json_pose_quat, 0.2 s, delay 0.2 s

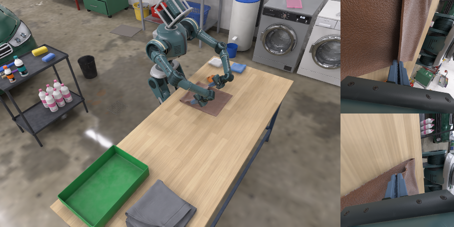R 365 -206 33, -73 0 -69, -69 -1 73, 4. L 375 53 39, -73 -1 -68, -68 0 73, 3. Base. Camera 1149 -1467 1350, -45 56 -69, 80 59 -4
{"right": {"position": [0.365, -0.206, 0.033], "rotation": [0.278, 0.650, -0.648, -0.283], "gripper": 0.004}, "left": {"position": [0.375, 0.053, 0.039], "rotation": [0.287, 0.649, -0.647, -0.279], "gripper": 0.003}, "base": [0.000, 0.000, 0.000]}

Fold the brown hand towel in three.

{"right": {"position": [0.373, -0.206, 0.026], "rotation": [0.285, 0.647, -0.647, -0.285], "gripper": 0.001}, "left": {"position": [0.383, 0.053, 0.028], "rotation": [0.291, 0.647, -0.646, -0.282], "gripper": 0.000}}
